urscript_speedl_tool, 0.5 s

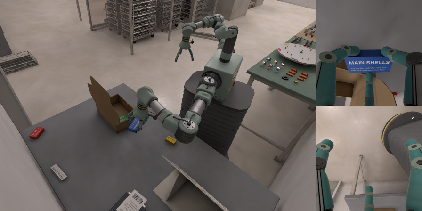R 250 798 1506, 0 100 0, 18 0 -98, 142, tips 0 -82 146, 71 41 147, -70 41 147. L -75 861 785, -17 98 2, 17 4 -99, 59, tips 0 35 145, 29 -13 145, -39 -22 147. Base. Camera 976, 3 67 74, 100 -5 0

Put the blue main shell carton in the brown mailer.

speedl(in_tool([0.000, -0.001, 0.000, 0.00, 0.00, 0.00]), a=5) # right
rq_move(0) # right
set_thumb([0.000, 0.000, 0.000]) # right
set_index([0.000, 0.000, 0.000]) # right
set_middle([0.000, 0.000, 0.000]) # right
speedl(in_tool([-0.150, -0.140, 0.005, 0.11, 0.02, 0.60]), a=5) # left
rq_move(176) # left
set_thumb([0.000, 0.000, 0.000]) # left
set_index([0.000, 0.000, 0.000]) # left
set_middle([0.000, 0.000, 0.000]) # left
set_base([0.000, 0.000, 0.000])
